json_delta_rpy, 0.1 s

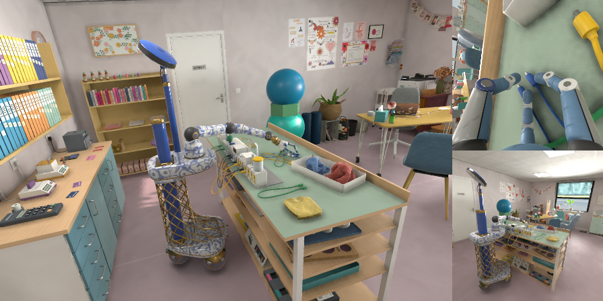R 845 -113 892, 69 -43 -57, -49 30 -82, 28, tips 0 -22 147, 19 11 146, -20 11 146. Base. Camera -64 -1747 1660, 20 91 -36, 97 -24 -8

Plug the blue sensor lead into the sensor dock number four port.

{"arm": {"position": {"x": 1.8, "y": -1.3, "z": -3.5}}}
